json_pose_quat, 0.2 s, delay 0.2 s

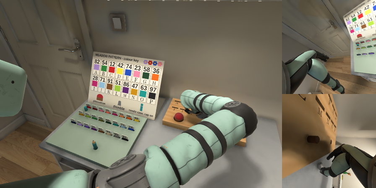R 346 -617 36, -64 6 -77, -10 -100 0, 18, tips 13 18 105, 13 61 106, 5 37 63. L 447 123 344, 0 1 -100, -98 -19 0, 81, tips 13 10 103, 18 -89 104, 3 -90 105. Base. Camera -72 -242 639, 80 -12 -59, -18 -98 -5
{"right": {"position": [0.346, -0.617, 0.036], "rotation": [0.016, -0.939, 0.047, 0.339], "gripper": 0.018, "thumb": [0.013, 0.018, 0.105], "index": [0.013, 0.061, 0.106], "middle": [0.005, 0.037, 0.063]}, "left": {"position": [0.447, 0.123, 0.344], "rotation": [0.002, -0.770, 0.638, 0.002], "gripper": 0.081, "thumb": [0.013, 0.010, 0.103], "index": [0.018, -0.089, 0.104], "middle": [0.003, -0.090, 0.105]}, "base": [0.000, 0.000, 0.000]}

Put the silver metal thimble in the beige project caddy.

{"right": {"position": [0.340, -0.617, 0.030], "thumb": [0.013, 0.019, 0.104], "middle": [0.005, 0.037, 0.062]}}
